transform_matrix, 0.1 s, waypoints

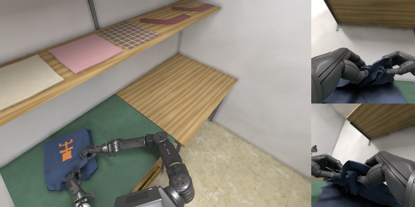R 557 80 884, 4 92 -39, 46 33 82, 5, tips 12 31 104, 18 49 106, 4 47 106, -11 43 102, -23 43 92. L 519 128 873, 80 -54 -27, -54 -44 -72, 0, tips 13 -37 102, 17 -49 105, 3 -48 104, -10 -45 102, -23 -47 92. Base. Camera 45 -16 1766, 49 -44 -75, -65 -76 2
right matrix: -0.886 0.461 0.043 0.557 0.217 0.330 0.919 0.080 0.410 0.823 -0.393 0.884; gripper: 0.005; thumb: 0.012 0.031 0.104; index: 0.018 0.049 0.106; middle: 0.004 0.047 0.106; ring: -0.011 0.043 0.102; little: -0.023 0.043 0.092
left matrix: -0.266 -0.538 0.800 0.519 -0.717 -0.444 -0.537 0.128 0.644 -0.716 -0.268 0.873; gripper: 0.000; thumb: 0.013 -0.037 0.102; index: 0.017 -0.049 0.105; middle: 0.003 -0.048 0.104; ring: -0.010 -0.045 0.102; little: -0.023 -0.047 0.092
base: 0.000 0.000 0.000

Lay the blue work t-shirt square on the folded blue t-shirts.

right matrix: -0.889 0.456 0.047 0.557 0.216 0.327 0.920 0.080 0.404 0.828 -0.389 0.885; gripper: 0.000; thumb: 0.014 0.044 0.099; index: 0.017 0.040 0.102; middle: 0.004 0.043 0.103; ring: -0.010 0.042 0.102
left matrix: -0.265 -0.540 0.799 0.518 -0.718 -0.443 -0.537 0.127 0.644 -0.716 -0.270 0.872; thumb: 0.014 -0.043 0.100; index: 0.017 -0.044 0.103; middle: 0.003 -0.046 0.104
base: 0.000 0.001 0.000
